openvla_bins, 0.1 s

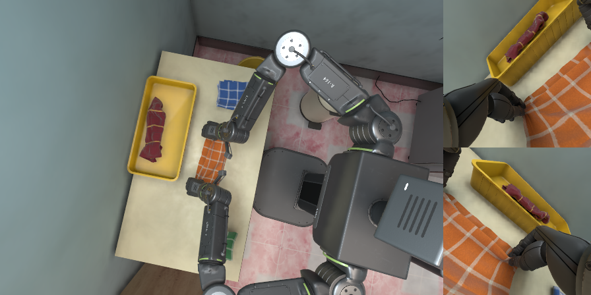R -39 -44 976, 7 10 99, -96 -25 9, 0, tips 12 33 105, 18 41 105, 4 42 106, -11 38 102, -23 40 92. L -91 138 962, 7 10 99, 96 26 -9, 0, tips 13 -37 105, 19 -44 106, 6 -42 105, -10 -38 102, -23 -40 92. Base. Camera 995, 0 -8 -100

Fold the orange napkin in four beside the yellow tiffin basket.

126 128 127 128 126 128 0 128 128 128 128 128 128 128 128 128 128 128 128 128 128 128 126 127 126 130 126 128 0 128 128 128 128 128 128 128 128 128 128 128 128 128 128 128 128 128 128
